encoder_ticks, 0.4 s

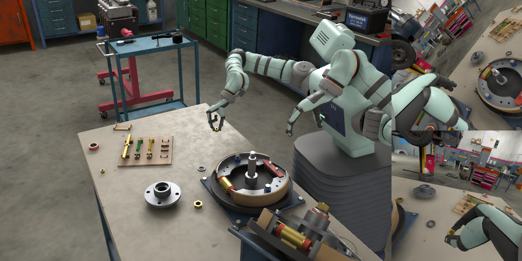R joints 95 71 -66 121 79 -74 126, 567 -98 116, 12 51 -85, 98 -22 1, 3, tips 15 28 105, 14 49 105, 6 38 53. L joints 114 97 -49 118 140 -119 92, 444 280 299, 0 1 -100, -100 0 0, 81, tips 13 10 103, 18 -89 104, 3 -90 105. Torso joints 138. Base. Camera 981 1012 814, -25 -82 -51, -95 30 -3
3129,2851,1298,3426,2948,1210,3480,3,15,28,105,14,49,105,6,38,53,3343,3151,1494,3396,3635,693,3097,81,13,10,103,18,-89,104,3,-90,105,138,0,0,2048

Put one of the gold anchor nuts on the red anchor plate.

3176,2723,1301,3433,2973,1203,3449,0,15,38,102,15,39,101,6,38,53,3344,3152,1495,3396,3636,693,3097,81,13,10,103,18,-89,104,3,-90,105,138,0,0,2048
